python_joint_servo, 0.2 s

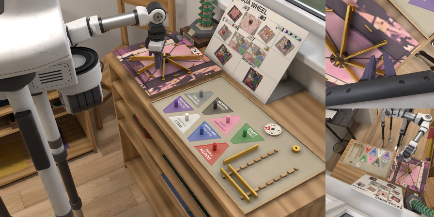R joints -101 86 86 107 93 95 22, 563 364 85, -1 1 -100, -46 -89 0, 19. Torso joints 598. Base. Camera 243 -871 939, 19 74 -65, 96 -29 -4
arm.servo_j([-1.768, 1.506, 1.496, 1.862, 1.618, 1.666, 0.392])
arm.gripper.move(0.019)
torso.move(0.598)
base.move(0.000, 0.000, 0.000)

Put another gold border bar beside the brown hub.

arm.servo_j([-1.724, 1.505, 1.501, 2.006, 1.601, 1.664, 0.307])
